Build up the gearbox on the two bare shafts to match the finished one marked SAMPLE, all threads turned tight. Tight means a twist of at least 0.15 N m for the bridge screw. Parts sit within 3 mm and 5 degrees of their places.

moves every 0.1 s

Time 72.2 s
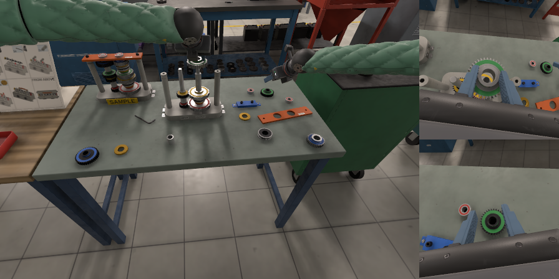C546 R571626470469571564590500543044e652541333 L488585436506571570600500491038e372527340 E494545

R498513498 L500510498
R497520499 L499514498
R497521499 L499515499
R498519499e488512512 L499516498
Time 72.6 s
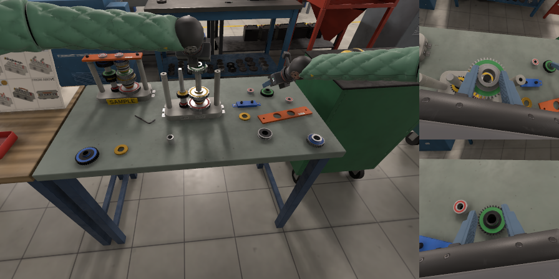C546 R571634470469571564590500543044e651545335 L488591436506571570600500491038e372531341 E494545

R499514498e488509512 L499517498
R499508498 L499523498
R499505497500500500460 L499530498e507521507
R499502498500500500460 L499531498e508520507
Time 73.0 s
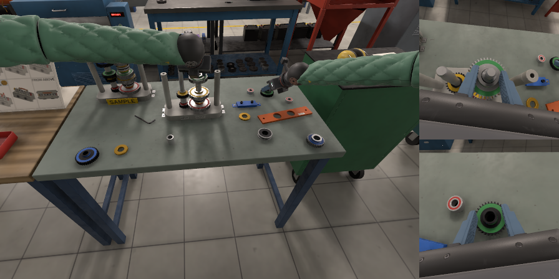C546 R571639470469571564590500543044e650547336 L488602436506571570600500491038e373536342 E494545

R499500498500500500460 L499527498e508521507
L499517498e505518505
L499511498e507513505
R499498498500501500460 L499504498501499499500e507506504
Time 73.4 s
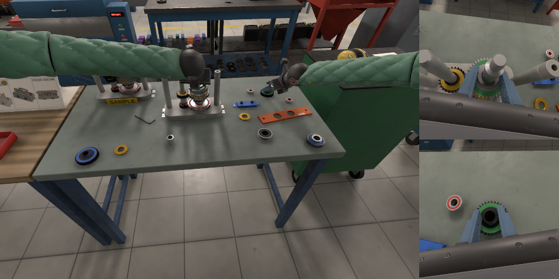C546 R571640470469571564590500543027e650547336 L488613435506571570600500491038e374542343 E494545

Le505504503
L499498499500500500500
hold
hold
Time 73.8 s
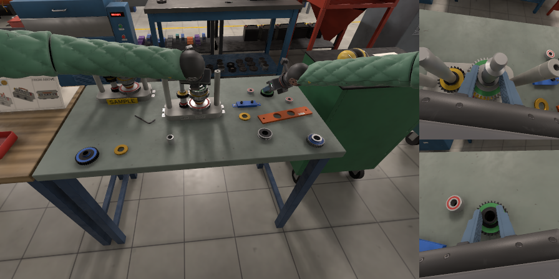C546 R571640470470571564591500542026e649547336 L488613436506571570600500492038e374542343 E494545

hold
R498488497 L499498499500500500511
R496477497
R487466494
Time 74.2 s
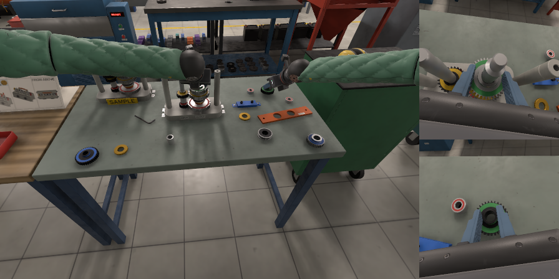C546 R570635469470571564591501542026e650546335 L488612436506571570600500492049e374541343 E494545

R476459490500501499500e492486506 L499498496
R468459487500502499500e489483508 L498495488
R463460486500502500500e486486511 L496491479
R462463485500502500500e485487511 L493491471
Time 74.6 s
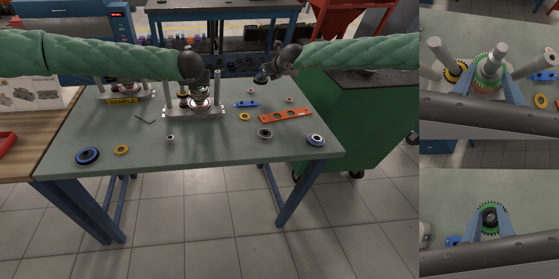C546 R556618464472571565592500540026e649538335 L487610430506571571600500492049e372540342 E494545

R462463485500502500500e484488512 L491495465500501500500
R462464485500502500500e483487512 L483505460500503500500
R462464486500502500500e482488513 L477513457500505500496
R461463486500502500500e481488513 L472519455500506500500
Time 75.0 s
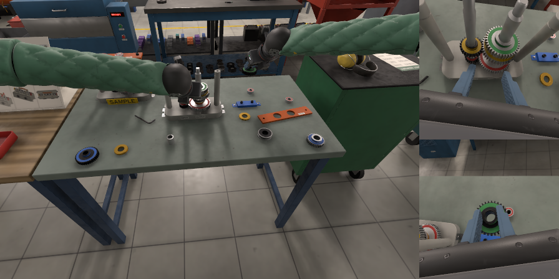C546 R540603459474571565593500537026e645531338 L479614413509570570599500486049e361541335 E494545

R460464485500502500500e478485514 L472519456500506500500
R460467485500502500500e476485515 L473520456499505500500
R457470484501502500500e474486516 L474519457499505500500
R455475483501502500500e472488517 L477516461500505500500
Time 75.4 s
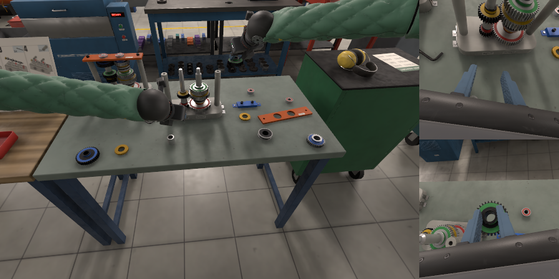C546 R523591453476571567594500534026e638524343 L468623395515571569598500479045e346546324 E494545

R453480482500502500500e467492520 L480515467500504500500
R453485483500502500500e465492520 L485510477500503500500
R451490482500502500500e462493521 L490507484
R451494481500502500500e461496521 L496502492499501500500
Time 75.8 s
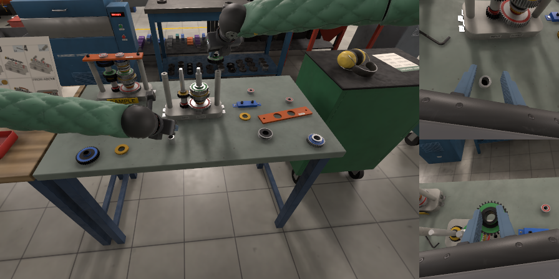C546 R502585446478571567595500531026e625518349 L463627386518571569597500475045e338550316 E494545

R451496481500502501500e459498521
R451497481500502501500e458499520 L501498499500500500500
R454498482500502500500e457500519
R459498483501502500500e461501516
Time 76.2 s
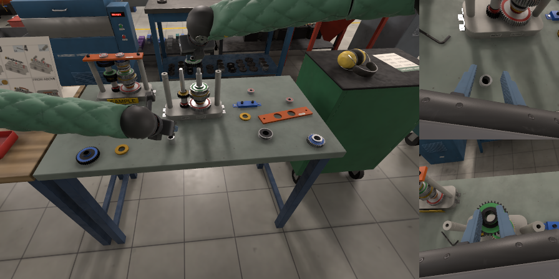C546 R481585438480571568596500528026e609516357 L463627386518571568597500475045e338549315 E494545

R467498486e467502513
R477497490500501500500
R485497493
R494498496
